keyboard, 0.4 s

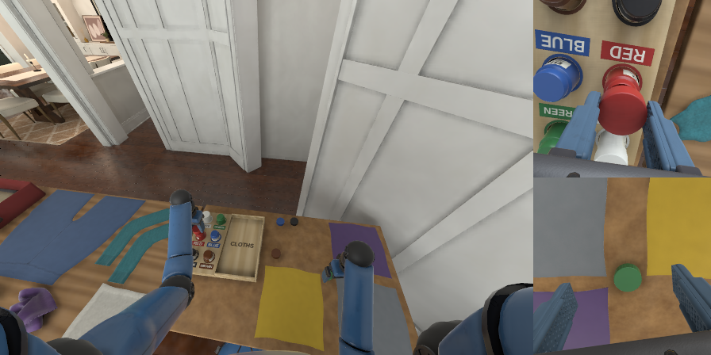R 275 757 215, 0 100 0, -100 0 -4, 94. L -331 768 430, 0 100 0, -99 0 14, 43. Base. Camera 875, 0 71 71, 100 0 0

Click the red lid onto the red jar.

L> d1 f9 x10
